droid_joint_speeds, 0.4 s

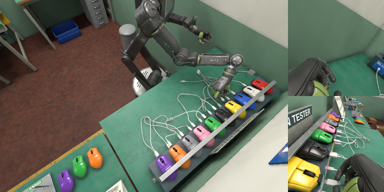R joints 45 3 -7 61 -42 -110 127, 576 -368 99, 34 -34 -88, -63 -77 5, 2, tips 15 34 106, 18 58 109, 6 45 63, -11 43 56, -22 42 51. L joints -18 16 -24 128 -15 -39 95, 403 71 90, 50 -72 -48, -82 -57 0, 9, tips 18 -29 107, 17 -64 108, 6 -43 74, -10 -41 66, -22 -39 59. Torso joints 456. Base. Camera 358 -887 855, -24 42 -87, 91 41 -5

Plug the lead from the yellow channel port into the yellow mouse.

[0.07, 0.00, 0.01, -0.12, 0.01, 0.06, 0.02, 1.00, 0.000, 0.000, 0.000, 0.000, 0.000, 0.000, 0.000, 0.000, 0.000, 0.000, 0.000, 0.000, 0.000, 0.000, 0.000, 0.00, 0.00, 0.00, 0.00, 0.00, 0.00, 0.00, 0.90, 0.000, 0.000, 0.000, 0.000, 0.000, 0.000, 0.000, 0.000, 0.000, 0.000, 0.000, 0.000, 0.000, 0.000, 0.000, 0.000, 0.000, 0.000, 0.000]
